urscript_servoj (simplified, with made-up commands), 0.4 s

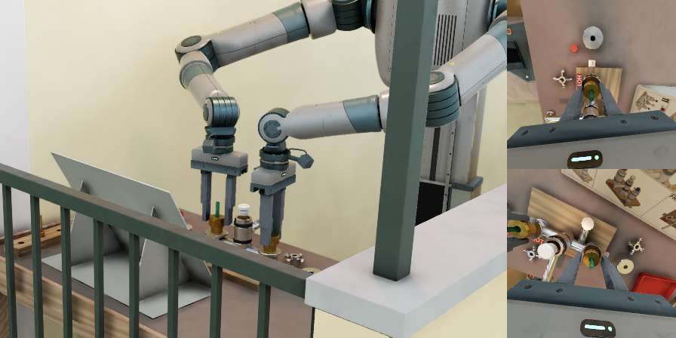R joints 56 54 -79 103 -114 78 -136, 546 -344 97, 0 0 -100, 9 -100 0, 48. L joints 68 -11 -97 61 -108 78 -16, 577 -181 93, 0 0 -100, 100 -1 0, 38. Torso joints 896. Base. Camera 2035 572 701, -84 -47 -26, -49 87 4
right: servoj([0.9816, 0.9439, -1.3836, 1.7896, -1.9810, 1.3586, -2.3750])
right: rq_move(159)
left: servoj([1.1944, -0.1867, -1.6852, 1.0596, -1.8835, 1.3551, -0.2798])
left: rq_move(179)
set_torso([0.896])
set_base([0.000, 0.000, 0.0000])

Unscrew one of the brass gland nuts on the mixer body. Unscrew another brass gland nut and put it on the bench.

right: servoj([0.8919, 0.9268, -1.2581, 1.7778, -2.0116, 1.4167, -1.3985])
left: servoj([1.1483, -0.1873, -1.6026, 1.0529, -1.9627, 1.4110, 0.7352])
left: rq_move(203)
set_base([0.000, 0.000, -0.0003])
